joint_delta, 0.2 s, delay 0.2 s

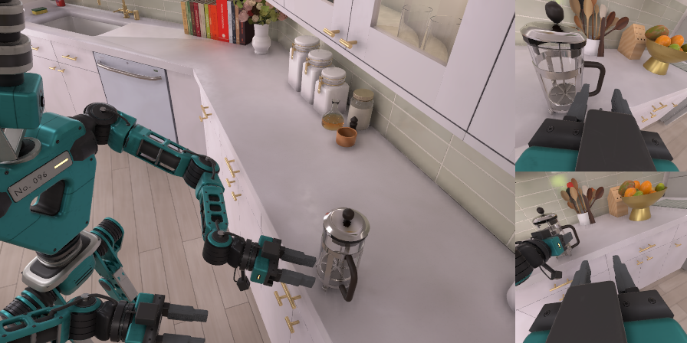R joints 104 44 -125 117 -14 -44 118, 565 -96 160, 88 43 -21, 44 -90 -1, 43. L joints 62 17 -68 77 -14 -72 80, 700 133 137, 93 29 -21, 30 -95 0, 43. Torso joints 240. Camera 819 -361 814, -35 70 -62, 90 44 0

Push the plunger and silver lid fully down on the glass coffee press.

L500500500503499496499500
